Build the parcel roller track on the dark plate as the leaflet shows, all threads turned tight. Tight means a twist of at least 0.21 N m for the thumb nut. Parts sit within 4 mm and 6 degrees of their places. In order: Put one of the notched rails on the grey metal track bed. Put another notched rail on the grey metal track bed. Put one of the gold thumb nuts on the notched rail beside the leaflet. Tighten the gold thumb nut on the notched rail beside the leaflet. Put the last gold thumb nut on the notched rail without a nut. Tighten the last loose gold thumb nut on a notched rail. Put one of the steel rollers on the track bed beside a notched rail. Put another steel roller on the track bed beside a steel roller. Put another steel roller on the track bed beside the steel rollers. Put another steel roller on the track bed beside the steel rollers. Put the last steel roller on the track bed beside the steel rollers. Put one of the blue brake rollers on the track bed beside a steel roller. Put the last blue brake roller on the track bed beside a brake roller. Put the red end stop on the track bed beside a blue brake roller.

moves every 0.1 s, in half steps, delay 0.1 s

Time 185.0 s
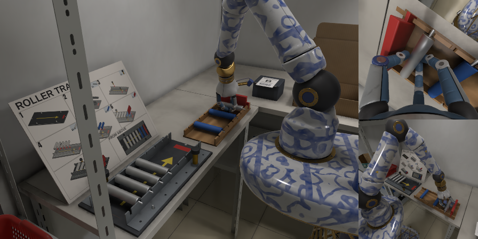C527 R551632533517594529452534419019t500471647i508508649m491508649e548508467

Rt500525489i472480474m528480474
Rm526481476
Rm526482477
Ri475482478
R502500501501500498500
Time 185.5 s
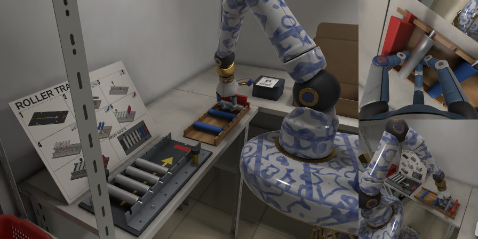C527 R552632533517594529452534419013t500472646i505506646m495505646e548508467

hold
hold
R502488501
R500472500e507486485
R500450500e515474474
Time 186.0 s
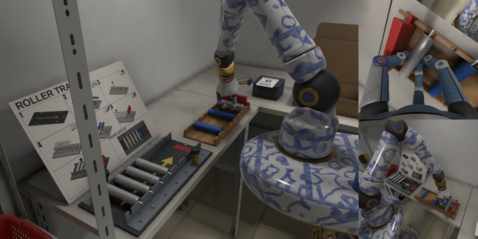C527 R552630534518594530452535420012t500472646i505505646m495505646e548508467

R497434498e527466465
R488432486499500502500e529466459
R477440467496500502500
R462462442493500502500
R448484424492500504500
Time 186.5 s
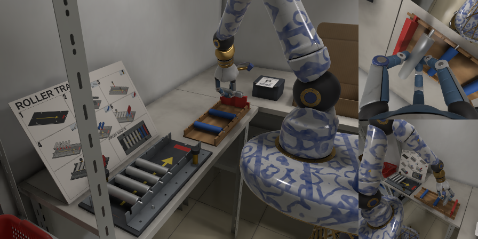C527 R548615528516595528451533419012t500472646i505505646m495505646e554499457

R438494413492500504500
R436498409492500504500
R436500409491502505500
R439500409491502505500
R438500408491500505500
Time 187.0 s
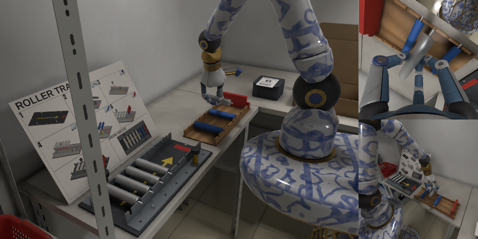C527 R532613505513597522450525417012t500472646i505505646m495505646e555495446

R438500408491500505500
R436500409491500505500
R438500411491500505500
R438500408491500505500
R438500408489500507500
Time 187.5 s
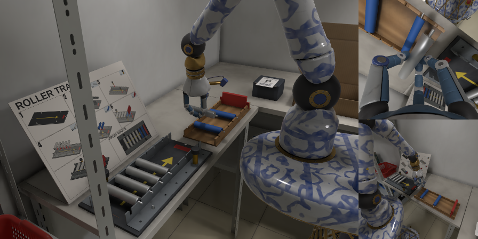C527 R515613480508599515449517416012t500472646i505505646m495505646e555494438

R438500408489500507500
R438500408491500505500
R438500408491500505500e477508474
R436500409491500505500e477510474
R436500409491500505500e476512479
